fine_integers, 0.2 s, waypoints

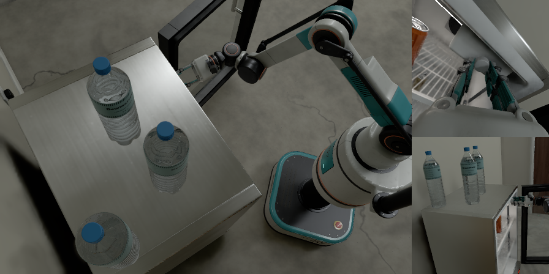R 818 -16 904, 69 72 -8, 66 -58 48, 33. Camera 600 623 1995, 4 -39 -92, -96 -27 8
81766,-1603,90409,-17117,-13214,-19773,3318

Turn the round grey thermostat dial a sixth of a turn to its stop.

81697,-1421,90349,-17402,-12163,-19105,2136
